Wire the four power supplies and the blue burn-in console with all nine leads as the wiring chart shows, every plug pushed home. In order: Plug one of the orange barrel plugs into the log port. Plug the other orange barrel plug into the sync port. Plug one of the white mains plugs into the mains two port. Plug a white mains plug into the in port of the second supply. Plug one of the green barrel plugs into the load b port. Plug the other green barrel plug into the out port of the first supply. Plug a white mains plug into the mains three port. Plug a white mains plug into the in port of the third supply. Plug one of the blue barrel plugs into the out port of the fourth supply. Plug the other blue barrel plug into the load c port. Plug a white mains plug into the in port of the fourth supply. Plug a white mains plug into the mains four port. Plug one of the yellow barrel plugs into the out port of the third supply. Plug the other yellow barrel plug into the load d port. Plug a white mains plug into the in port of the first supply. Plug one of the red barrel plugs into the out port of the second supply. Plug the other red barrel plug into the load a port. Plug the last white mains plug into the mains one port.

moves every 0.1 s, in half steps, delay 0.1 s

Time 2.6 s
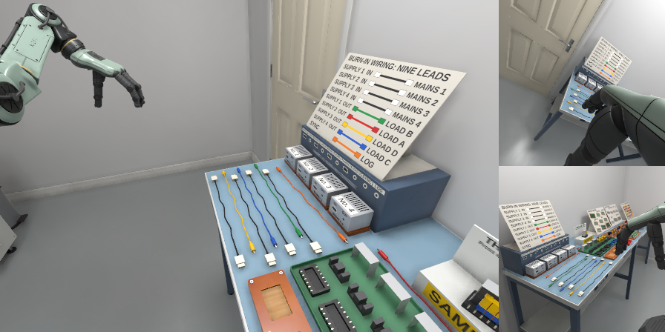C532 R391557446500600500600500506115t519487648i527625649m505626650r484626645e375529361

hold
Rm500498500
Ri497500500m500477498r500488501
Ri495500500m501448482r500451492
Ri493500499m502437455r502431465
Rm502456451r503443438
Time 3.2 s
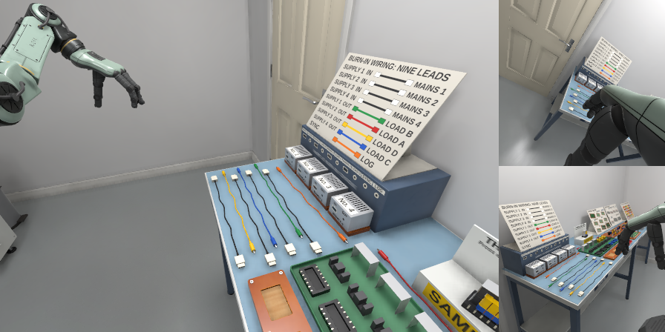C532 R391557446500600500600500506104t519487648i524625649m505596645r484604646e375529361

Rm502482467r504475447
Rm501496487
Rm500499493r500500492
Ri500501500m500500494
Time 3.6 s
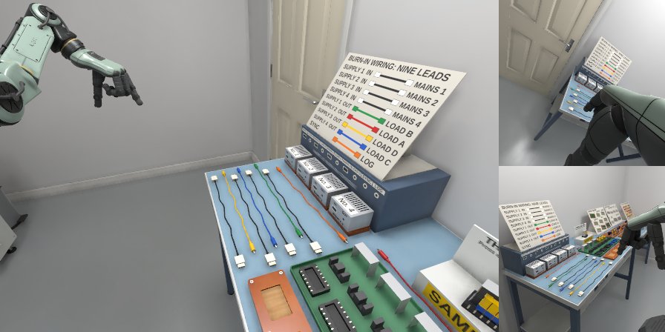C532 R391557446500600500600500506081t520487647i520621650m508552595r487548582e375529361

R521508490503498500500t500503501i500497500
R550518475506494500500t500507501i500493500
R572524462507490502500t500510501i500491500
R584526454508488501500t500510500i500491500
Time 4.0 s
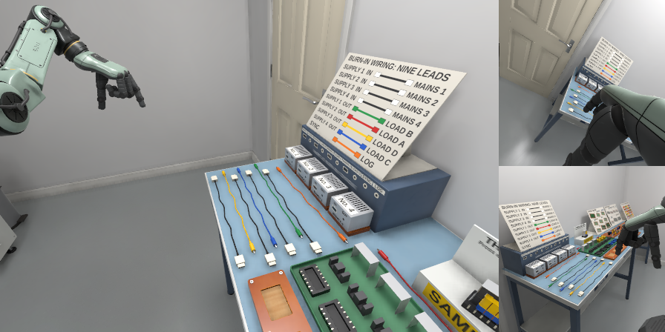C532 R396559444500600502600500509075t520490648i520616650m508552590r487548580e378536358

R590522449508488501500t500510500i500491500
R589514444508490501500t500510500i500490498
R588510443506490500500t500510500i500490492
R588506440506490500500t500510495i501490487
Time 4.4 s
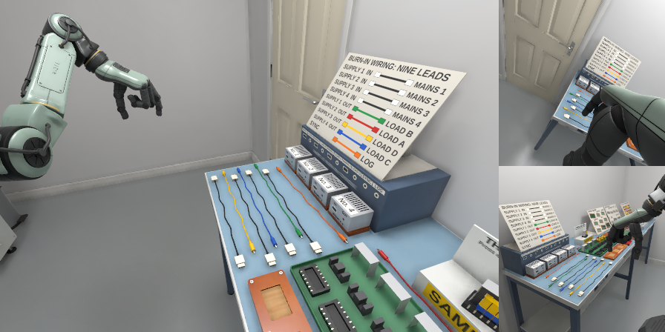C532 R416563433498600509598500518055t520504649i520603649m508552589r487548580e389553346

R587504436506492500500t500511488i502491484
R586504431504494502500t501509484i502491489
R585504430503494500500t502507486i502491495
R581504428504496499500t501507492i501491499
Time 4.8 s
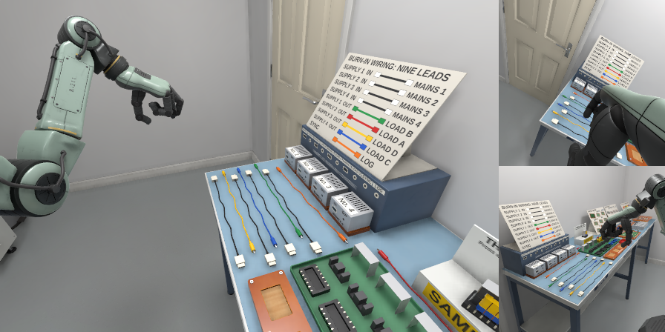C532 R435564419496599513597500525033t521519637i522589632m508552589r487548580e400563335

R577504426506496500500t501509496i501490500
R574502423504496502500t500510499i500495500
R571502420504498502500i501495499
R570504419504500502500t500506500i500495500
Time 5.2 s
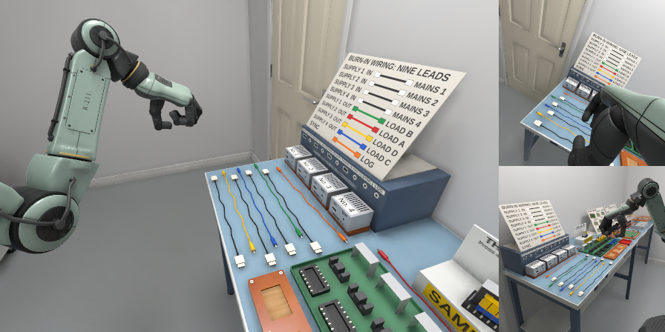C532 R452565403495598517596500528017t522529629i523578631m508552589r487548580e409570323

R567506416503500500500t500507500
R563506414503500500500t500499499i500498499
R559506412504502502500t501506496i502490495m500500497r500501497
R557506409503504500500t500499500i500499500m500500501r500501500
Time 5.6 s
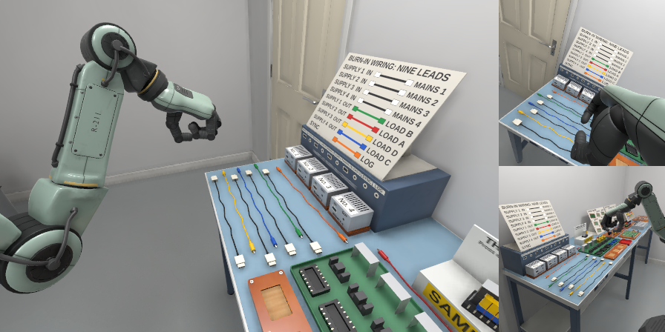C532 R468566384494598521596500529008t522536629i524574631m508552589r487548580e415576310

R554506406503506500500t500502501m500500501r500500501
R550508405503506500500t500500501i499502502
R546508403503506500500t501507497i501494497m500500497r500500498
R544508401503508500500t500502500i500502500m500500501r499500500
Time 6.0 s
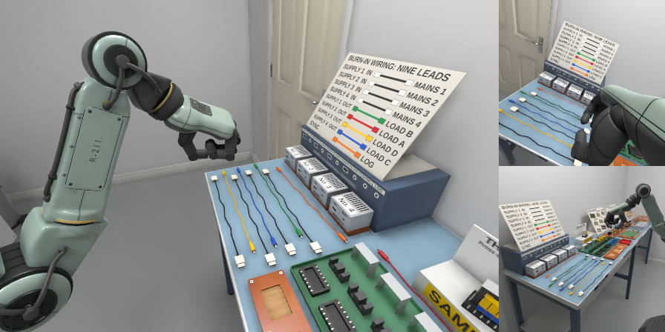C532 R480567363494597524597500526005t522538629i524572630m508552589r487549580e417579298

R539508401501510502500m500500501r500500501
R535508399501512502500
R532510399503512500500
R528510397503514500500
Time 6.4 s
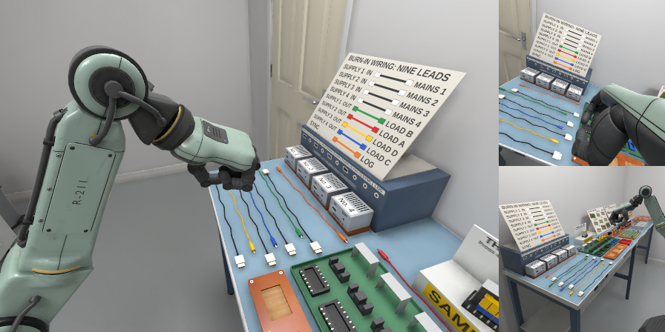C532 R489569341495596527598500519003t522540628i524573630m508552590r487549580e417582287

R524510395500516500500
R518510395500516500500
R514510396500516500500
R509510394500518500500
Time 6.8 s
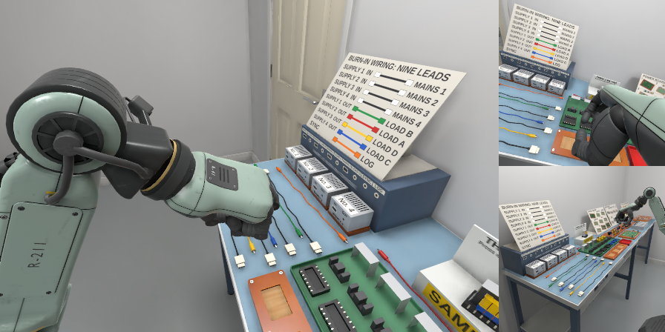C532 R494571318498595530600500508004t522540629i524573630m508552590r487549580e414584277

R505510393500520500500
R504510394500522500500
R497510395500522500500
R494510395500524500500
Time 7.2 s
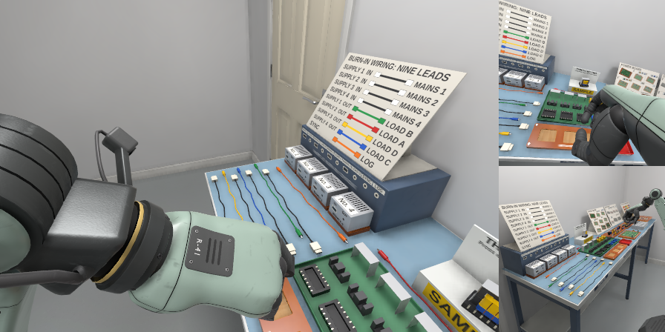C532 R496573294502595531600500493004t522540629i524573630m508552590r487549580e408585271

R488510394500526500500
R484510395497526500500
R480510396497526500500
R477508396498528501500
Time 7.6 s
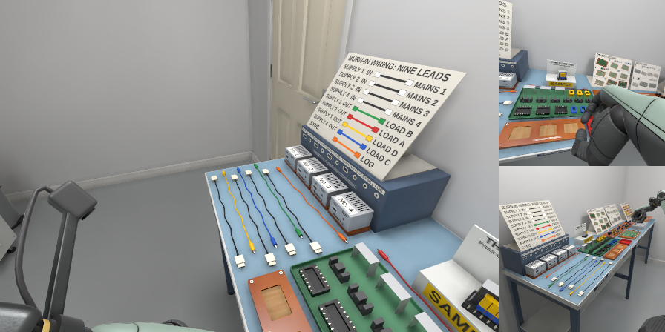C532 R493576270508595531597500474004t522540629i524573630m508552590r487549580e402586268

R472508397498528501500
R467510400497530500500
R462510401497532500500
R458508402498530501500
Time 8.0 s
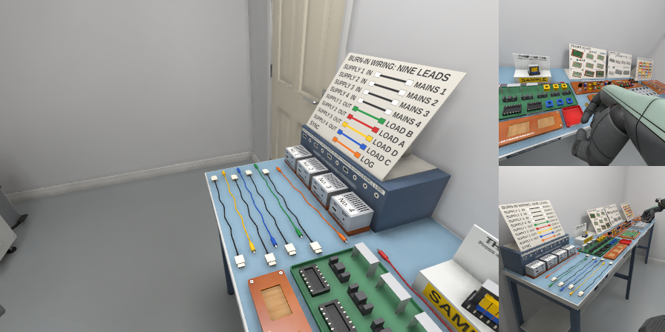C532 R487577247515594529589500454004t522540629i524573630m508552590r487549580e397587267

R454508403498530501500
R449508407498532501500
R446506409497534503500
R440506412497532503500
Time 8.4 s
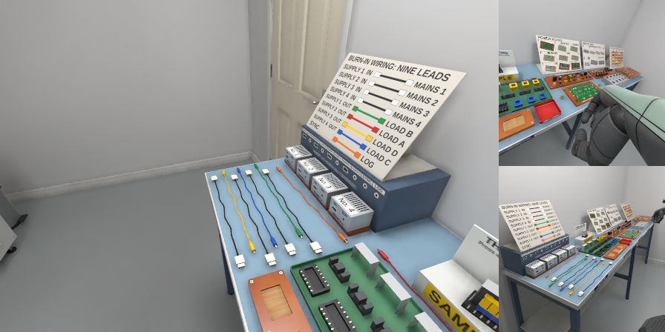C532 R477579225522594525576500435004t522540629i524573630m508552590r487549580e393587268

R439506420498530501500
R443504430498528501500
R460502450497520503500
R483502477497510503500
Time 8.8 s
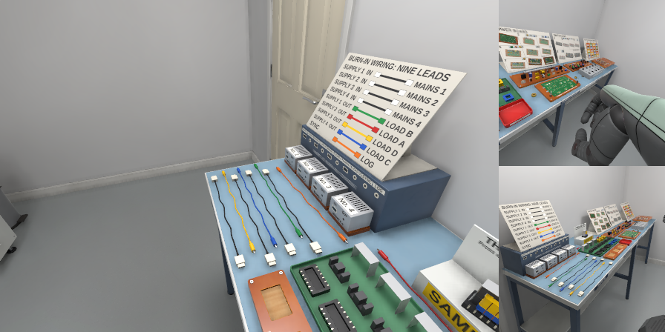C532 R464580207527594520559500419004t522540629i524573630m508552590r487549580e392587269

hold
R501500502
hold
R499500498500500500500 B500500501
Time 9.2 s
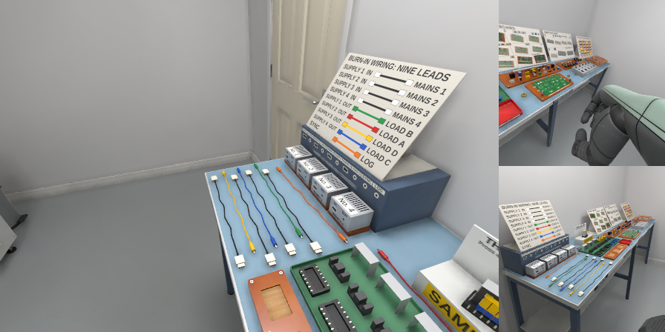C532 R462580204527595517555500417004t522540629i524573630m508552590r487549580e392587269

B500500503
B500500507
B500500511
B500500515
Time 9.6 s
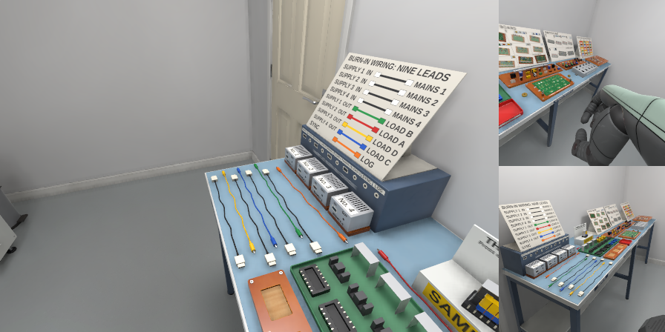C532 R462580205527595518556500417004t522540629i524573630m508552590r487549580e392587269

B500500518
B500500521
R501500502 B500500525
B500500528
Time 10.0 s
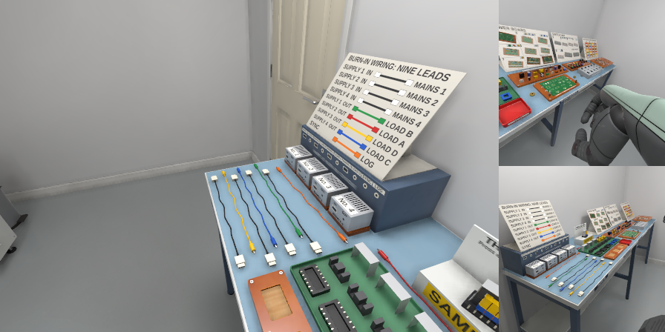C532 R466580210526595519560500420004t522540629i524573630m508552590r487549580e392587270

B500500531
B500500535
B500500538
B500500541
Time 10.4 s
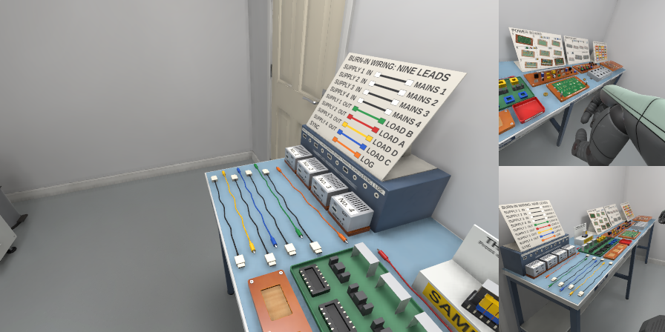C532 R471580220524595522568500427004t522540629i524573630m508552590r487549580e392587272

B500500543
B500500546
B500500549
B500500552
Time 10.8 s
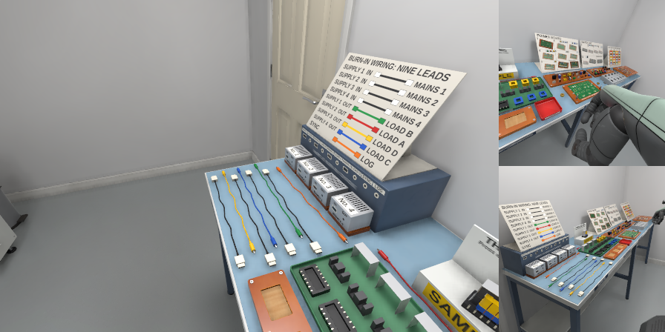C532 R477580233521595525577500436004t522540629i524573630m508552590r487549580e391587275

B500500554
B500500556
B500500558
B500500561
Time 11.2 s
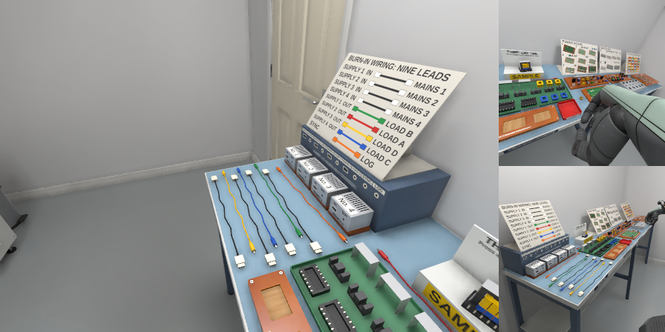C532 R481580252516595528587500450004t522540629i524573630m508552590r487549580e390587278

B500500562
R500500503 B500500563
B500500565
B500500566
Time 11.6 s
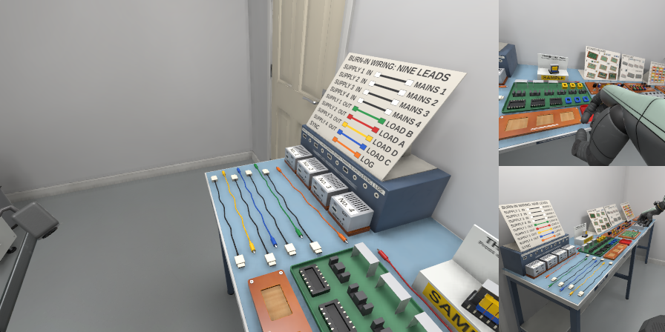C532 R482580273511595530595500468004t522540629i524573630m508552590r487549580e388587281

B500500568
B500500569
B500500569
B500500569
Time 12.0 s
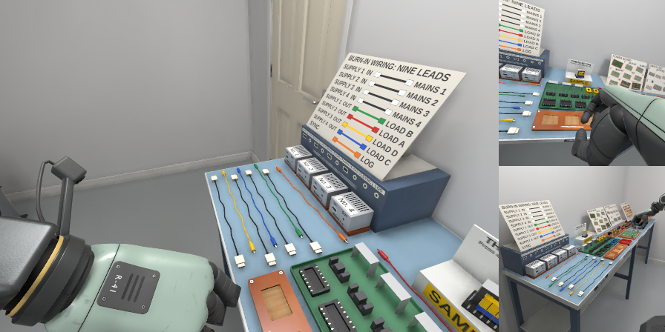C532 R479580297504595532599500488004t522540629i524573630m508552590r487549580e384587285

B500500570
B500500571
B500500571
B500500570
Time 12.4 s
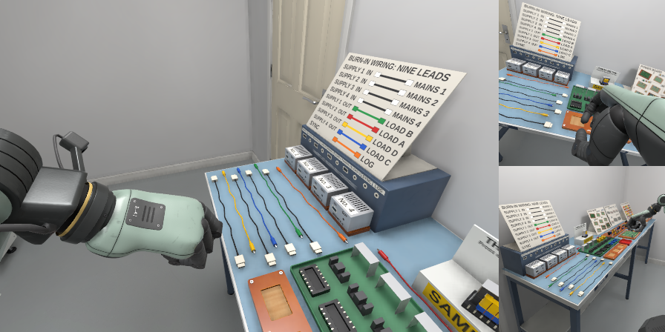C532 R470580320497595532599500510004t522540629i524573630m508552590r487549580e381587287

B500500569
B500500569
B500500569
B500500568
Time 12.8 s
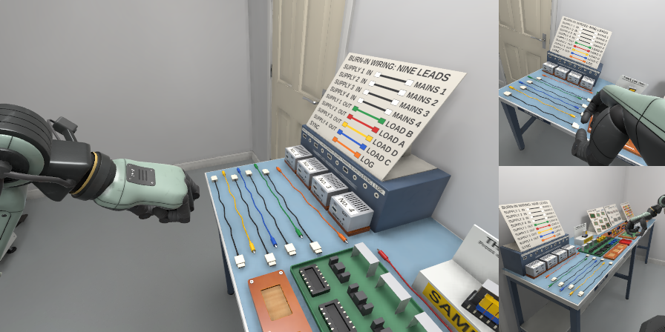C532 R457580340490595530595500532004t522540629i524573630m508552590r487549580e376587289

B500500566
B500500566
B500500564
B500500562
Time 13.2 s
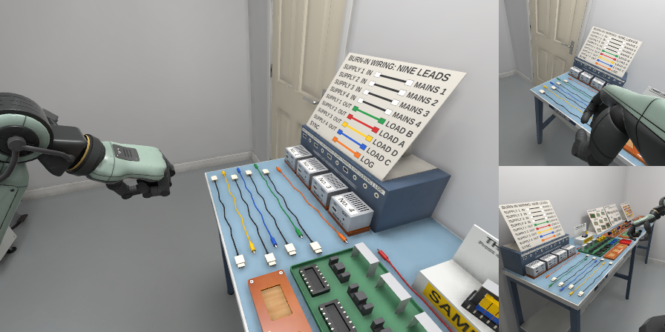C532 R440580356484595528586500551004t522540629i524573630m508552590r487549580e372587289

B500500561
B500500559
B500500556
B500500555
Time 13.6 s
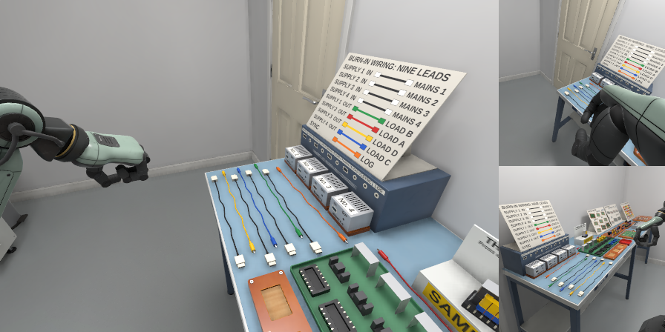C532 R422580368479595524575500566004t522540629i524573630m508552590r487549580e368587289

R502500499 B500500552
B500500549
B500500547
B500500544
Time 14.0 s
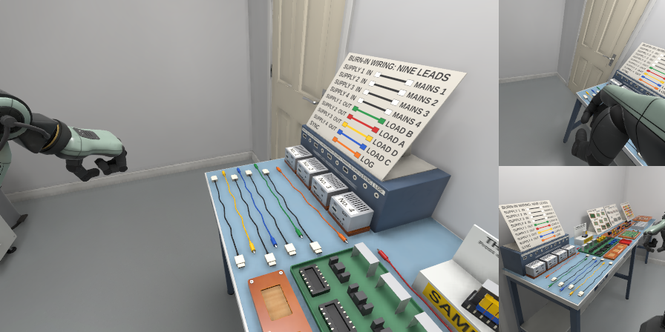C532 R405580375475595520563500578004t522540629i524573630m508552590r487549580e365587289

B500500541
B500500538
B500500536
B500500532
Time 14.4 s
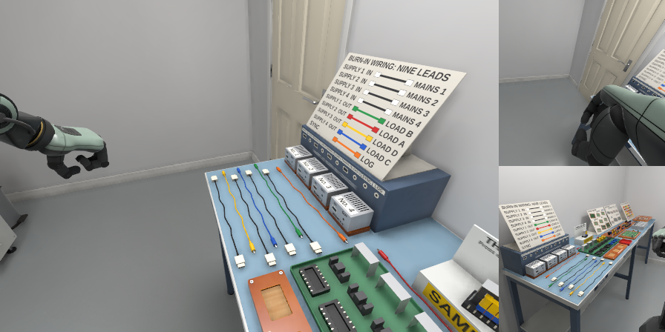C532 R391580378473595517552500585004t522540629i524573630m508552590r487549580e362587288

B500500529
B500500525
B500500522
B500500518
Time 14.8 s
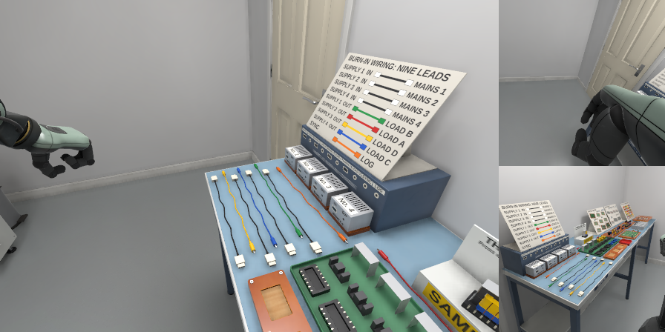C532 R381580380471595514544500590004t522540629i524573630m508552590r487549580e361587287

R503498500 B500500515
B500500512
B500500508
B500500504
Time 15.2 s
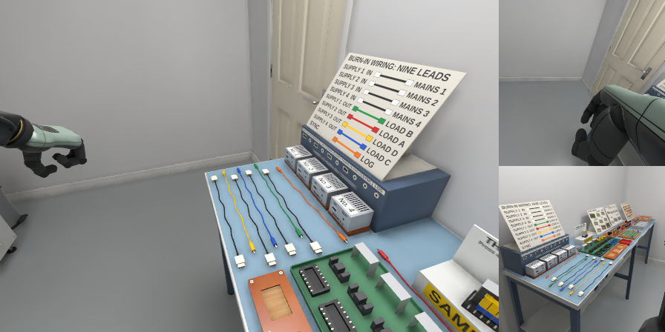C532 R376580380471595513540500592004t522540629i524573630m508552590r487549580e360587286

hold
hold
hold
B501500499
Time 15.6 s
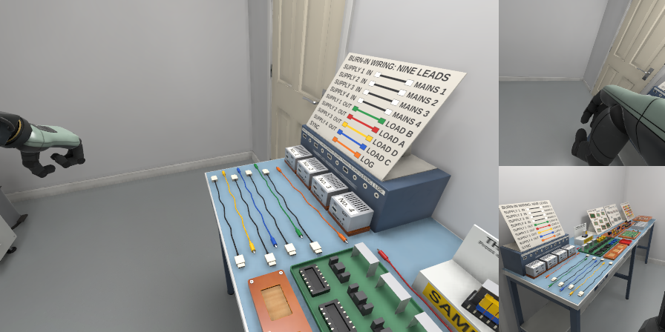C532 R375580380471595513539500592004t522540629i524573630m508552590r487549580e360587286

B504500496
B508500490
B513500484
B518500478
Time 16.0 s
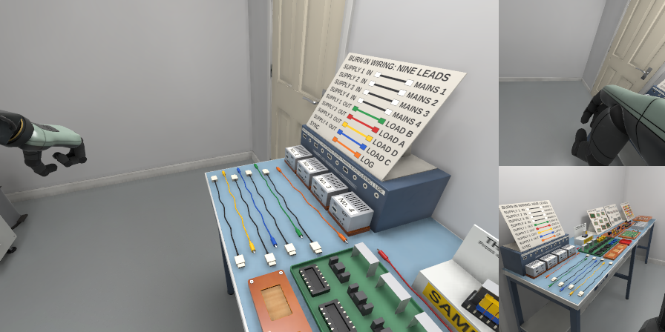C532 R376580382471595514541500591004t522540629i524573630m508552590r487549580e359587288

B523499473
B527499468
R501500502 B531499466
B534499461
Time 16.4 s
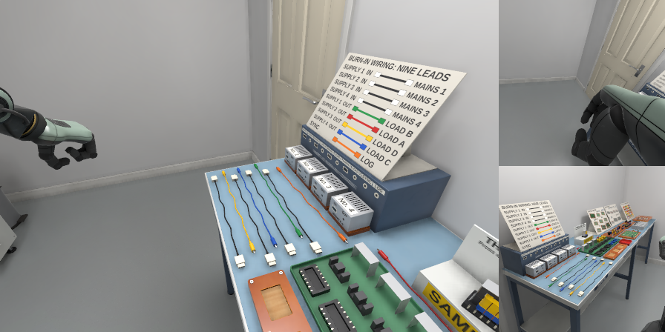C532 R380580390472595516549500587004t522540629i524573630m508552590r487549580e355587297

B538498455
B542498450
B546498449
B548498445
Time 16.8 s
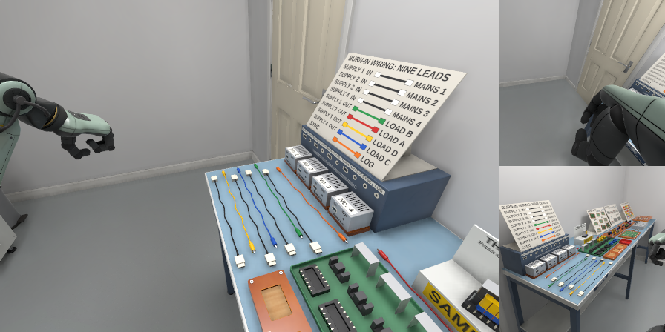C532 R388580402475595520561500579004t522540629i524573630m508552590r487549580e350587313

B550497441
B553497438
B555497438
B556497435
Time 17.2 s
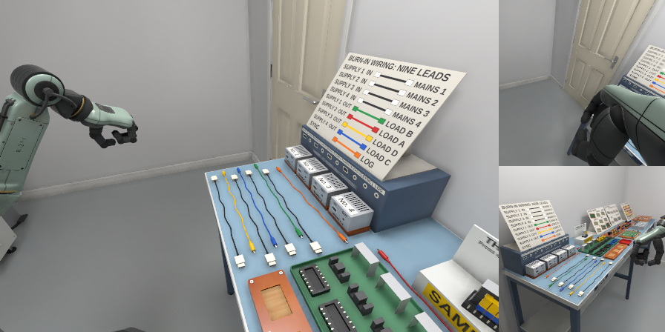C532 R400580416479595524575500567004t522540629i524573630m508552590r487549580e346587335

B558496433
B558496432
B559496433
B559496434
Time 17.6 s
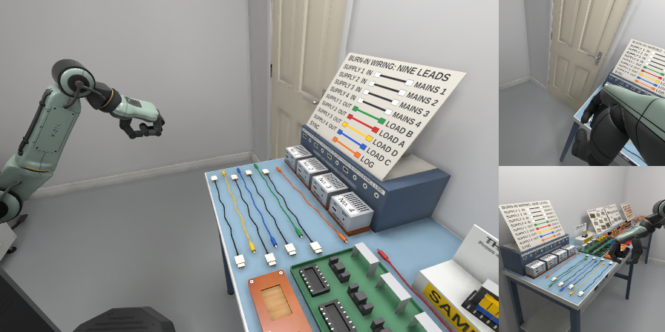C532 R417580429484595528587500549004t522540629i524573630m508552590r487549580e347587361

B558496433
R502500499 B557496434
B557496435
B556496437
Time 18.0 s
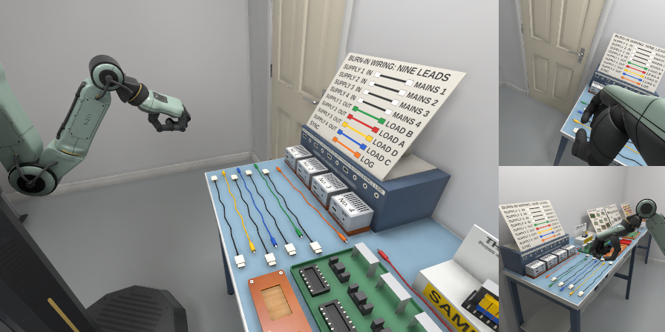C532 R436580438491595531595500530004t522540629i524573630m508552590r487549580e354587386

B554496439
B551497442
B548497446
B546497448
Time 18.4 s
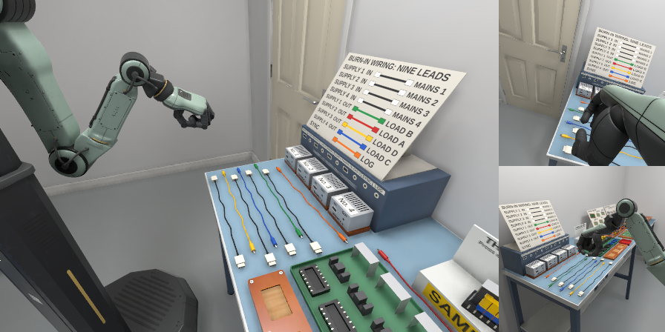C532 R455580443497595532599500511004t522540629i524573630m508552590r487549580e365587408

B543497451
B539498455
R500500500 B536498460
B532498464
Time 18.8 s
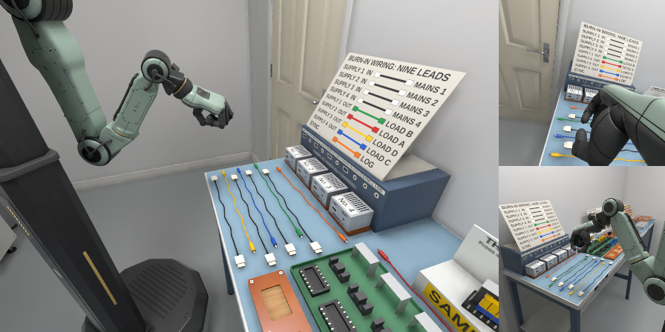C532 R471580444501595532600500496004t522540629i524573630m508552590r487549580e376587424

R499500498 B528498469
B523499475
B519499481
B515499485
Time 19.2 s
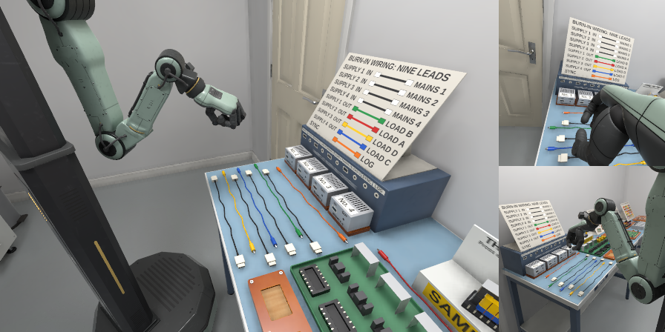C532 R480580444505595532599500486004t522540629i524573630m508552590r487549580e385587433

R498498501 B510499489
B505499494
hold
R497500497
